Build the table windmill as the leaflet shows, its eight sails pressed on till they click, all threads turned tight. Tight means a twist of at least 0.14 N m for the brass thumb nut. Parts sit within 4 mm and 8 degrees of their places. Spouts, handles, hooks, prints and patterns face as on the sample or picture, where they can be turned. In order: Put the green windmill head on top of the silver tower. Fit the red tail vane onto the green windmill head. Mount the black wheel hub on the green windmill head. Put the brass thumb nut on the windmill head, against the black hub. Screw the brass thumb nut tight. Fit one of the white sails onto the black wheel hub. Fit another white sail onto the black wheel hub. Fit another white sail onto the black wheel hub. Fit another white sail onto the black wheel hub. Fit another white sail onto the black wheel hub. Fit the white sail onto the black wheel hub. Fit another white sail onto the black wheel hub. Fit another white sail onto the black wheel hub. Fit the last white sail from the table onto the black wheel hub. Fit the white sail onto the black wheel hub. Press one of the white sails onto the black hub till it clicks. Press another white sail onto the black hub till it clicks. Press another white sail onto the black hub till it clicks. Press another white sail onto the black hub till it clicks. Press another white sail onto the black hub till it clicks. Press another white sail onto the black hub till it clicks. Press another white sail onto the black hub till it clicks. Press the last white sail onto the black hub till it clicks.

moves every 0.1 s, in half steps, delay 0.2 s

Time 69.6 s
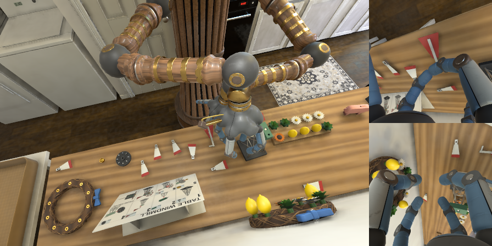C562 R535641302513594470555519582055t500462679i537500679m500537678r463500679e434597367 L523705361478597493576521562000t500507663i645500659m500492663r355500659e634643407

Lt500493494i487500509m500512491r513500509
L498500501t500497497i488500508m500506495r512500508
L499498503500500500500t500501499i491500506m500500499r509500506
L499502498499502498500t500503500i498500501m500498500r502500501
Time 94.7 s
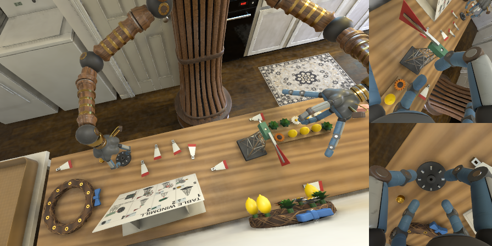C562 R389717320500600500519500402080t500450679i550500679m500550679r450500679e368645423 L604659331426564480438424482030t500524663i646500658m500475663r354500657e671642444

hold
R503506503
R503518503
R504534500
R504546500499498498500e512518493
R503546501
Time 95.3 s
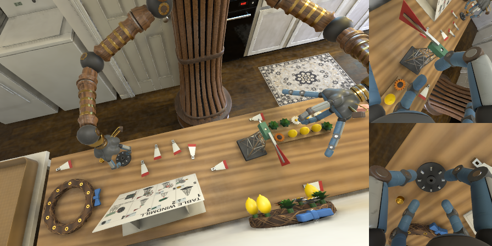C562 R389719321500600500519500402080t500450679i550500679m500550679r450500679e368646423 L604659331426564480438424483030t500524663i646500658m500475663r354500657e671642444

R501534502
R502524504
R503514503
hold
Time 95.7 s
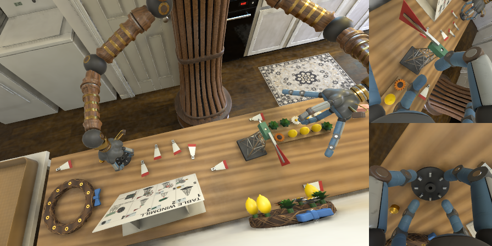C562 R390729320501600500520500402080t500450679i550500679m500550679r450500679e370650423 L604659331426565480438424482030t500524663i646500658m500475663r354500657e671642444

R501500502
R501498502
hold
hold
hold
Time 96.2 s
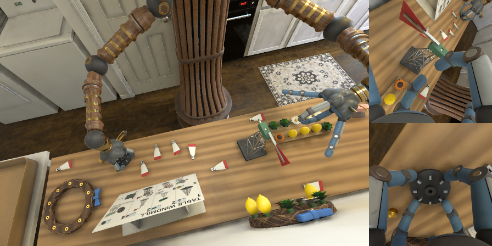C562 R390731320500600500520500402080t500450679i550500679m500550679r450500679e371652423 L604659331426564480438424482030t500524663i646500658m500475663r354500657e671642444

Rt500506500i495500500m500496500r506500500
hold
Rt500506500m500495500
Rt500506500i500501500m500496500r506500500
Rt500501500m500501500r506500500
Rt500502500i499500500m500499500r502500500
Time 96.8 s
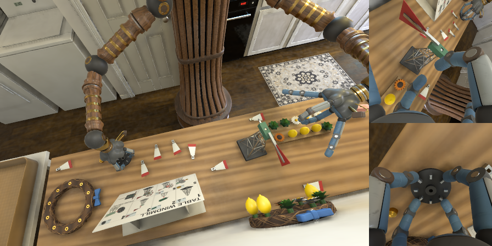C562 R390731320500600500520500402072t500455679i547500679m500547679r454500679e371651423 L604659331426564480438424483030t500524663i646500658m500475663r354500657e671642444

Rt500507497i490499497m500490497r510500496
Rt500513495i481499494m500482494r518500493
Rt500517493i475500491m500476491r524500490
hold
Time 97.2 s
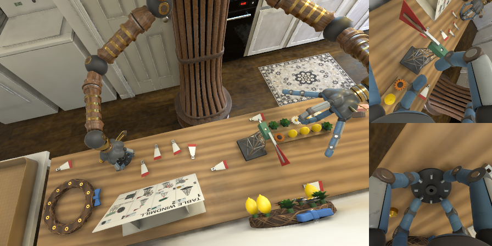C562 R390731320500600500520500402070t500457679i548500679m500547679r455500679e371651423 L604659331426564480438424482030t500524663i646500658m500475663r354500657e671642444

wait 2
R503488503
R505474502
R516454502
R532438504e496472484
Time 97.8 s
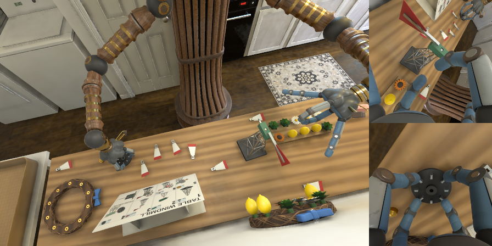C562 R390730320500600500520500402069t500458678i548500679m500547679r455501679e371651423 L604659331426564480438424482030t500524663i646500658m500475663r354500657e671642444

R556430505e499472481
R575432504e505476474
R588442505500500500500e512486471
R593448506496502500500e513492473
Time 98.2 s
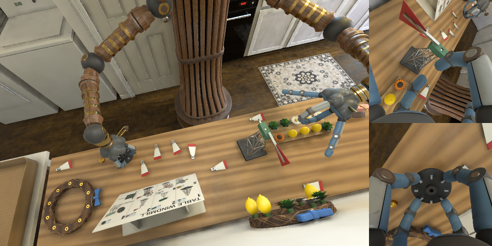C562 R399717321500600500520500402069t500458678i548500679m500547679r455501679e369647422 L603659331426565480438424483030t500524663i646500658m500475663r354500657e671642444

R598456508490506496500e511504485
R601462509484508493500e510516494
R601466509477510492500e510526503
R601470511472512490500e510536509
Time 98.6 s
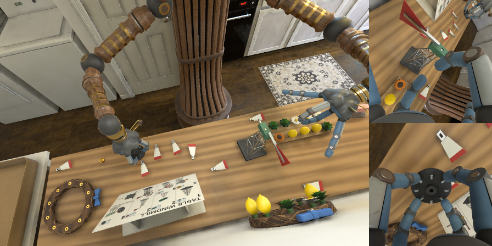C562 R420707322501600494517494402069t500458678i548501679m500547679r455501679e371645419 L604659331426564481438424482030t500524663i646500658m500475663r354500657e671642444

R600472513471514486500e510542513
R601472511468514485500e515546511
R600470511468514485500e519548510
R600470513470514484500e525548503
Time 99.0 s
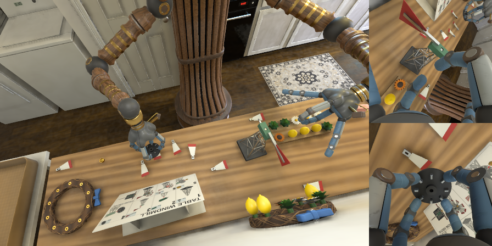C562 R442700323507596473506473404069t500458678i548501679m500547679r455501679e372652421 L604659331426564481438424483030t500524663i646500658m500475663r354500657e671642444

R599468516470512484500
R599466516470512484500
R598464519469512482500
R596462519471510482500e545552493
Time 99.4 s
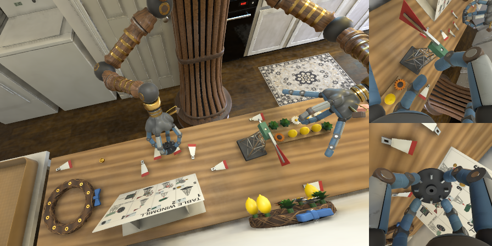C562 R464693325513586451492451413069t500458678i548501679m500547679r455501679e377662422 L604659331426564481438424482030t500524663i646500658m500475663r354500657e671642444

R594460520471510482500e547548489
R595460522471510482500e554552489
R594458525470510480500e560556489
R590454526470510480500e563554490
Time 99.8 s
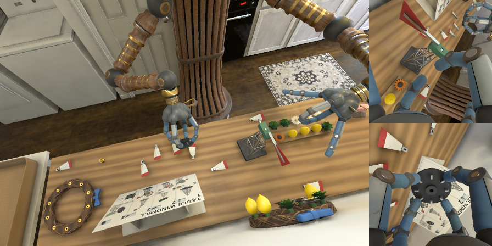C562 R486684328519571432477436427069t500458678i548501679m500547679r455501679e386674421 L604659331426564481438424482030t500524663i646500658m500475663r354500657e671642444

R589454529470508480500e566552493
R590454530469506478500e571552495
R590460537469506478500e574554500
R591466539469506478500e578552505
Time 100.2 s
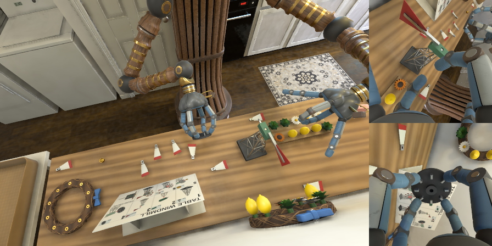C562 R506674333523551417461427444069t500458678i548501679m500547679r455501679e400685418 L604659331426564481438424483030t500524663i646500658m500475663r354500657e671642444

R593478542469506478500e578552516
R592490547469504478500e573554526
R588506553469502478500e563552539
R584522559472502479500e553546545
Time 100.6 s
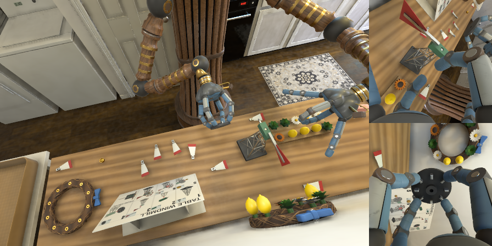C562 R527667341525528407446424463069t500458678i548501679m500547679r455501679e417697419 L604659331426564481438424483030t500524663i646500658m500475663r354500657e671642444

R580536560475500482500e547536541
R578544555481500484500e544530534
R569542532487500490500e549524525
R560534510492500497500e550520517
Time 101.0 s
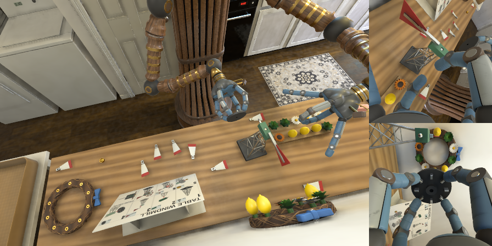C562 R545671353526506404435428478069t500458678i548500679m500547679r455501679e430707428 L604659331426564480438423483030t500524663i646500658m500475663r354500657e671642444

R538520493497498499500
R517506484
R501498487
hold
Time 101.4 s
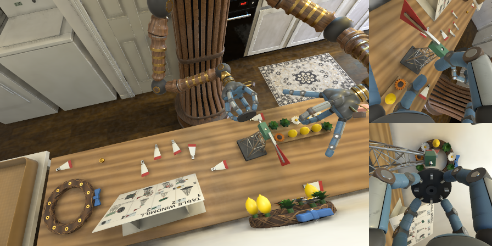C562 R557677354526501403432429481069t500458678i548500679m500547679r455501679e441712433 L604659331426564480438423482030t500524663i646500658m500475663r354500657e671642444

hold
hold
hold
hold
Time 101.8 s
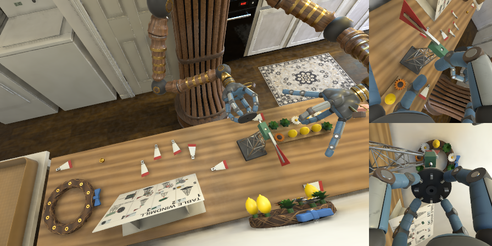C562 R557677353527501404432429481069t500458678i548500679m500547679r455501679e441712432 L604659331426564480438423483030t500524663i646500658m500475663r354500657e671642444

hold
R496498500
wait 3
R510500504
R525500507
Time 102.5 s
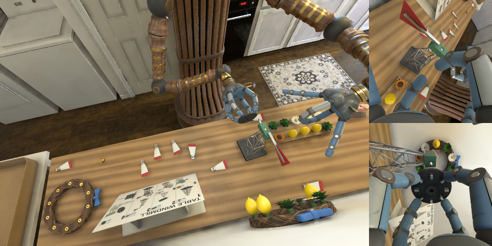C562 R557677353527501404432429481069t500458678i548500679m500547679r455501679e441711432 L604659331426564480438423483030t500524663i646500658m500475663r354500657e671642444

R539500510500498500500
R545498510502498499500
R536500503
R522500495
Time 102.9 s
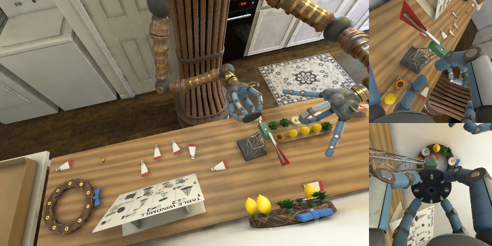C562 R564678354527502404433429480069t500458678i548500679m500547679r455501679e447713434 L604659331426564480438423483030t500524663i646500658m500475663r354500657e671642444

R509498490
R504498488
R502498484500498500500
R503498486
